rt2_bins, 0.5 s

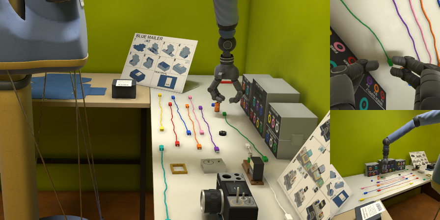R 776 -108 78, 8 4 -100, -72 69 -3, 26, tips 0 -25 159, 15 24 160, -15 23 160. Base. Camera 90 -1874 640, 21 93 -31, 98 -22 3

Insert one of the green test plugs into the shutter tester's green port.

0 137 146 137 136 128 208 211 128 128 128 128 128 128 128 128 128 128 128 128
